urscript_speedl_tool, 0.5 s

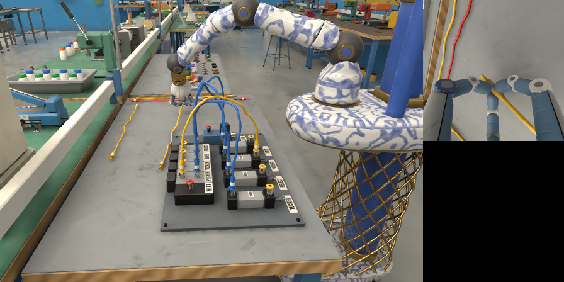R -127 470 1315, 4 84 54, -5 54 -84, 9, tips 0 -12 130, 12 5 132, -11 5 132. Base. Camera 1309, 0 45 89, 100 1 0

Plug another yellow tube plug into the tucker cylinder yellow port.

speedl(in_tool([-0.002, -0.040, -0.078, -0.02, 0.01, 0.02]), a=5)
rq_move(255)
set_thumb([0.000, 0.000, 0.000])
set_index([-0.001, 0.003, -0.001])
set_middle([0.000, 0.000, 0.000])
set_base([0.000, 0.000, 0.000])
